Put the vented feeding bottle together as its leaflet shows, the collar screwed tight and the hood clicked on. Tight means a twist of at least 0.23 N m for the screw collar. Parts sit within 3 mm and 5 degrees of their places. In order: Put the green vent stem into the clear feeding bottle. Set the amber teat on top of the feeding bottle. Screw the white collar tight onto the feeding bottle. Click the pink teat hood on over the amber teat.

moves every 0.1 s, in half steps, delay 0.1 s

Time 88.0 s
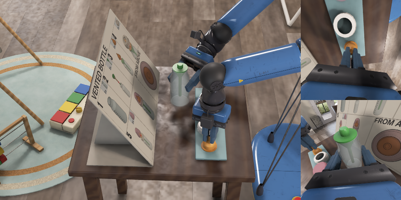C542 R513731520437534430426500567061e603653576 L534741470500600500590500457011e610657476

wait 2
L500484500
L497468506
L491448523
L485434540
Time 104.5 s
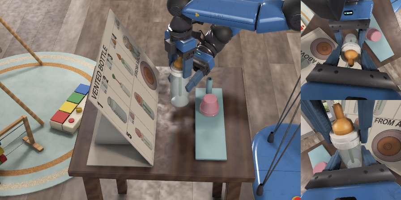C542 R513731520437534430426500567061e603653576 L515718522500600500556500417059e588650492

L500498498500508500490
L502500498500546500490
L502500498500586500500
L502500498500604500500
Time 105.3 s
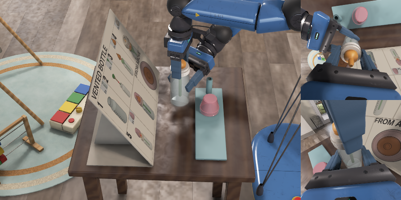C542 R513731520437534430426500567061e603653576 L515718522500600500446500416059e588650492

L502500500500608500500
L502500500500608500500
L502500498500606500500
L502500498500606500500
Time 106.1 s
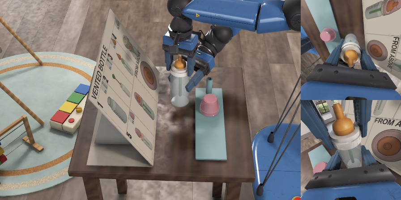C542 R513731520437534430426500567061e604653576 L515718522499600500421500561059e589650492

L502500498500604498500
L502498498500588498500
L502498498500570500500
L502500498498552500500
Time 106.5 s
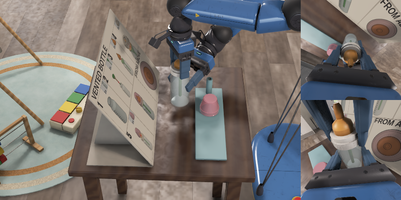C542 R513731520436534431426499568061e604653576 L515718522499600501480499598059e589650492

L502500498498536500500
L502500498498522500500
hold
hold
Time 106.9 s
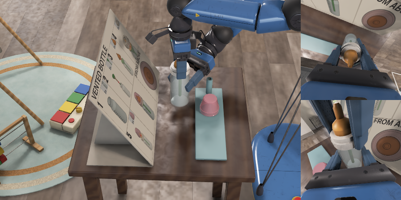C542 R513731520435534432427499569061e604653576 L514718522499600500491499600059e588650492

R500500500500500500500 L500500500500500500500
hold
R500498500 L500498500
hold
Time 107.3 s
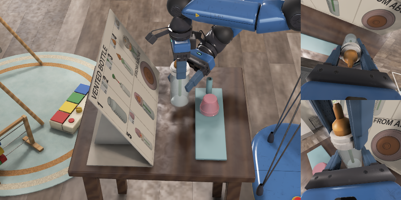C542 R513731520435534432427499569061e604653576 L514718522499600501491499600059e588650492

R502500500500500500524 L502500500500500500521
hold
hold
L500498500
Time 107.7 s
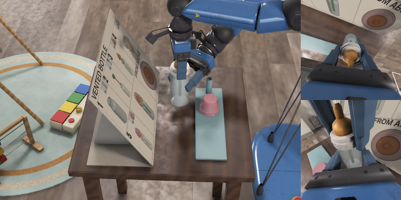C542 R513731520435534432427499569061e604654576 L515718522499600501492499600079e589650492

hold
hold
hold
hold
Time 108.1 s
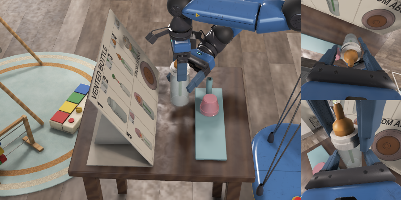C542 R513731520435534432427499569085e604654576 L515718522499600501492499600080e589650492

hold
R505496505500498500500 L502490498500502500500
R514492514500496500500 L502474498498504498500
R528484534500496500500 L504450497
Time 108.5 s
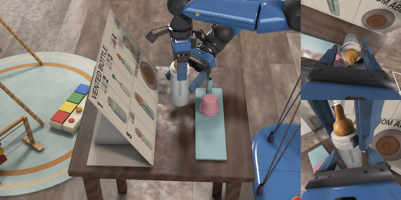C542 R515730521436534431426499567085e607655577 L515716521500600500493500600080e589650492

R538478551500498500510 L509428495500498500500
R534476565 L533442482500490500500
R519476569 L561472468500484500500
R507482555 L572512461500480500500
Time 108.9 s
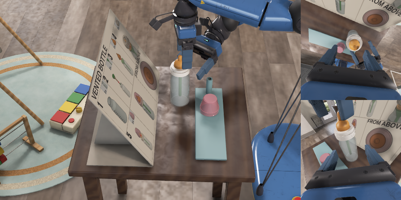C542 R521726535437534430426499567085e622658583 L522704518500600500487500599080e596653488

R500488534 L566546460500476500500
R498494518 L551570468500476498500
L535584478500478498500
L528588486498478500500
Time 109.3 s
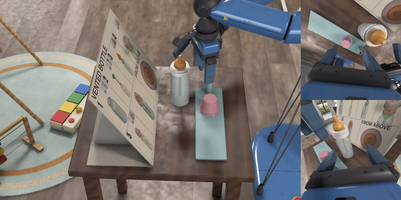C542 R521724540437534430426499567094e624658584 L533718511500600500469500595080e608657483

L526582487498480500500
R500500500 L519560490500486500500
L513538492502490500500
L506520497
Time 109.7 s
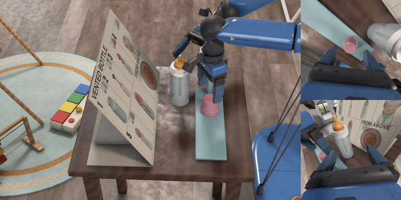C542 R521724540437534430426500567094e624658584 L538732509500600500458500591080e611657482

L502506498
hold
hold
L500514502
L498532502498500502500
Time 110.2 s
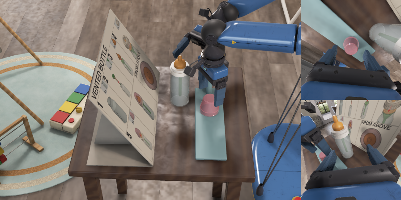C542 R521724540437534430426499567094e624658584 L538735509500600501458500591080e611657482

L500550500
L500562500500500500460
L500550500500500500460
L500528500500500500460
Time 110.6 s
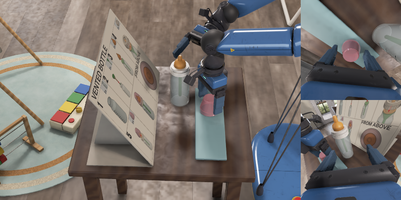C542 R521724540437534430426499567094e624658584 L538745509500600500458500591080e607657484

L502512500
L500502500502500500460
L500500500500500500460
L500500500500500500490
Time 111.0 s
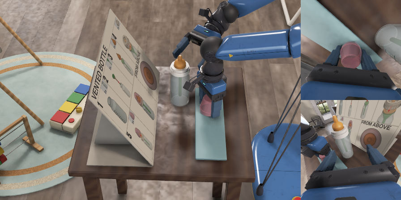C542 R521724540437534430426499567094e624658584 L538748509500600500458500591060e606656484

L500500500500500500490
L500500500500500500490
hold
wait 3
L500484500
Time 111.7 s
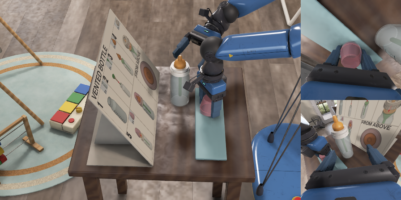C542 R521724540437534430426499567094e624658584 L538748509500600500458500591060e606656484

L500464500
L498436502
L494414503
L489402507500502500500
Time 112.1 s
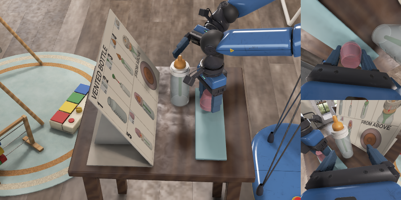C542 R521724540437534430426499567094e624658584 L537734509500600500458500591060e610657482

L487398508
L485396508
L482398512500502498500
L469408518
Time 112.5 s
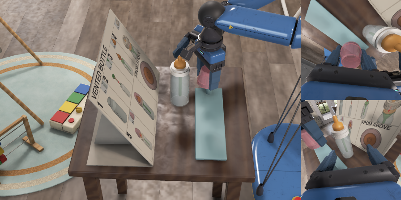C542 R521724540437534430426499567094e624658584 L534714510499600500459500591060e609657483

L454420528500502500500
L435450538500504500500
L424480542
L439494536
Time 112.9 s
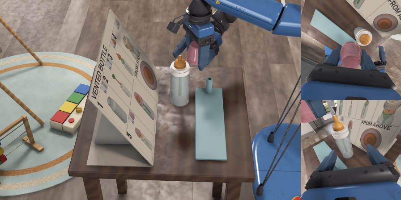C542 R521724540437534430426499567094e624658584 L522700517500600500461500592060e594652489

L461498523
L483498510
hold
L502498500
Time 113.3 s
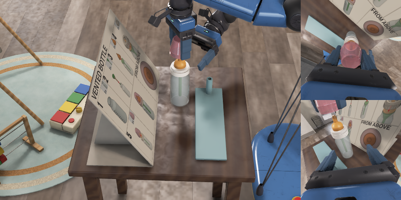C542 R521724540437534430426500567094e624658584 L515700522500600500461500592060e589650492

hold
L500502502
L498516502
L498530500
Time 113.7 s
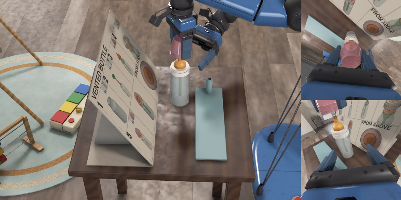C542 R521724540437534430426500567094e624658584 L515702522500600500461500592060e589650492

L500542498
L502548500
L502540500
L500526500
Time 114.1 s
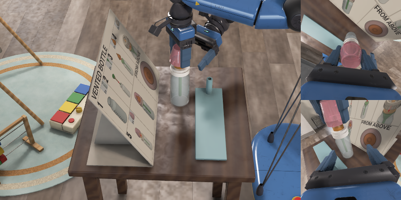C542 R521724540437534430426499567094e624658584 L515710522500600500461500592060e589650492

L500520500
L500518500
L500518500
L502520500
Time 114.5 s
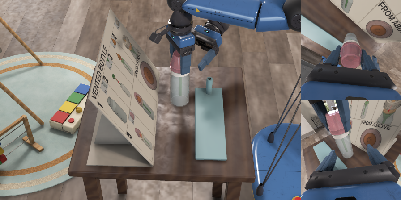C542 R521724540437534430426499567094e624658584 L515714522500600500461500592060e588650492

L502528498
L502534498
L502532498
L502528498
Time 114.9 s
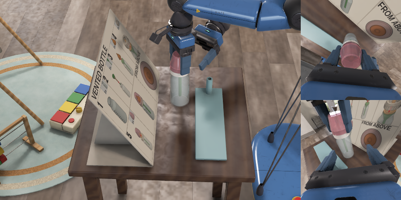C542 R522724540437534430426499567094e624658584 L515715522499600500461499592061e588650492

L504516499
L504504497
L502500498
L502496498
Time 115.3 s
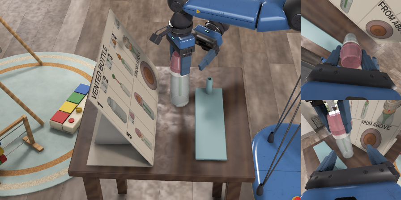C542 R521724540437534430426499567094e624658584 L515715522499600501461499592060e589650492

L502496500498500498500
L502496500
hold
hold
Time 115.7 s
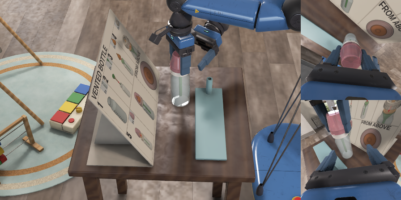C542 R521724540437534430426499567094e624658584 L515715522500600500461500592060e589650492

hold
L500500500500500500522
L500498500
L500498500
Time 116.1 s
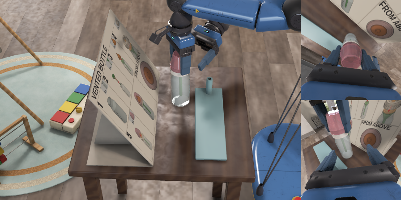C542 R521724540437534430426500567094e624658584 L515715522500600500461500592060e589650492

hold
hold
hold
L500494500
